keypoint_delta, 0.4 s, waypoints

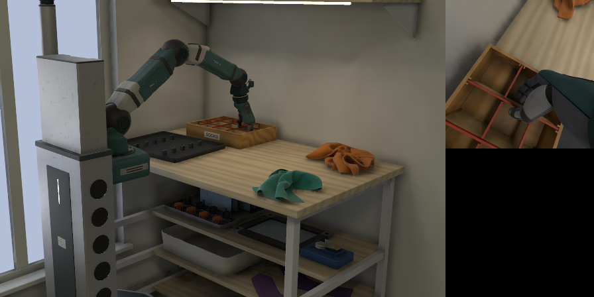R 88 531 2405, -24 76 60, 53 62 -58, 22, tips 15 28 124, 21 65 125, 4 65 126. Base. Camera 587, 0 25 97, 100 -1 0

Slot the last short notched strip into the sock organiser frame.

R496435496486483517516519484t500486500i500515500m500514499 B500500500
